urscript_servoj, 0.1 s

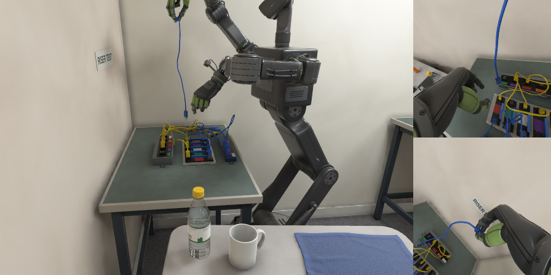R joints 142 22 -90 80 93 -92 48, 476 -78 617, 20 -10 -97, 97 12 19, 4, tips 16 36 124, 24 56 125, 7 55 125, -10 43 56, -22 42 51. L joints 97 25 -94 128 -124 101 -42, 417 35 246, 16 -25 -95, -86 -51 -1, 16, tips 15 -25 124, 15 -69 125, 6 -43 74, -10 -41 66, -21 -39 59. Torso joints 457. Base. Camera 695 1154 553, -25 -90 -35, -96 27 -1
servoj([2.4834, 0.3885, -1.5781, 1.3918, 1.6205, -1.6066, 0.8451]) # right
rq_move(245) # right
set_thumb([0.016, 0.036, 0.124]) # right
set_index([0.024, 0.056, 0.125]) # right
set_middle([0.007, 0.055, 0.125]) # right
set_ring([-0.010, 0.043, 0.056]) # right
set_little([-0.022, 0.042, 0.051]) # right
servoj([1.6885, 0.4278, -1.6354, 2.2421, -2.1614, 1.7652, -0.7382]) # left
rq_move(212) # left
set_thumb([0.015, -0.025, 0.124]) # left
set_index([0.015, -0.069, 0.125]) # left
set_middle([0.006, -0.043, 0.074]) # left
set_ring([-0.010, -0.041, 0.066]) # left
set_little([-0.021, -0.039, 0.059]) # left
set_torso([0.457])
set_base([0.000, 0.000, 0.0000])

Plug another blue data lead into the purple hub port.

rq_move(255) # right
set_thumb([0.017, 0.053, 0.118]) # right
set_index([0.022, 0.047, 0.122]) # right
set_middle([0.006, 0.047, 0.120]) # right
set_little([-0.021, 0.042, 0.051]) # right
rq_move(213) # left
set_index([0.015, -0.068, 0.125]) # left
set_middle([0.006, -0.043, 0.075]) # left
